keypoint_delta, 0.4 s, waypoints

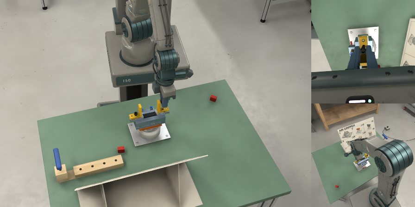R 63 1127 966, 0 100 0, 30 0 -95, 12. Base. Camera 1292, 2 76 65, 100 -3 0

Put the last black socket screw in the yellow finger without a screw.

R499501498504501489497501512 B500500500
